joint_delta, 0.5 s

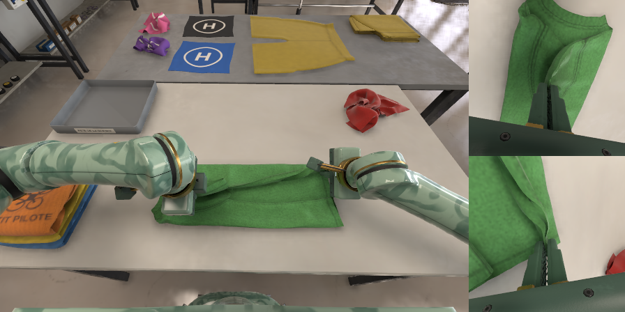R joints 30 54 -45 133 53 -98 0, 449 -247 48, 57 0 -82, 82 -1 57, 4. L joints 70 31 -79 136 103 -134 56, 361 97 94, 26 0 -97, 97 1 26, 3. Torso joints 290. Base. Head 0 54. Camera 159 0 515, 59 0 -81, 0 -100 0

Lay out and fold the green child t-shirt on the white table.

R448510487508379567503497 L418501462506365512485501 B500500500
